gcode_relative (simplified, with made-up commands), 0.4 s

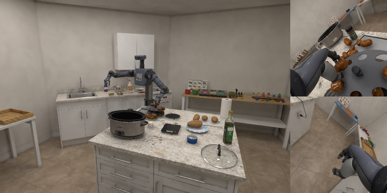R 520 -290 288, 0 -1 -100, 97 26 0, 22, tips 15 21 124, 15 73 126, 7 43 74, -10 40 66, -21 39 59. L 425 654 162, 23 2 -97, -97 -10 -23, 34, tips 15 -22 124, 24 -72 125, 6 -70 124, -10 -41 57, -21 -41 51. Base. Camera 1972 1981 715, -69 -69 -22, -71 71 0

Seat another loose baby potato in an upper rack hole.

T1 G91 G1 X0.0 Y0.0 Z0.0 A0.0 B0.0 C0.0 S21.9
T2 G91 G1 X6.2 Y-72.4 Z5.4 A-2.7 B10.5 C-9.9 S19.4
